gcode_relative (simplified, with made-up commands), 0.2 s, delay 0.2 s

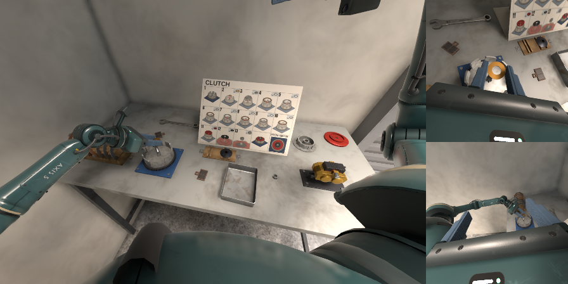R 357 -231 539, 35 91 -21, 92 -37 -9, 110. L 587 44 128, 39 -66 -64, -86 -50 0, 35. Base. Head -19 44. Camera 107 -27 534, 68 -24 -69, -33 -94 0

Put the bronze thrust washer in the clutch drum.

T2 G91 G1 X-0.3 Y0.1 Z-4.3 A0.0 B0.0 C0.0 S0.0
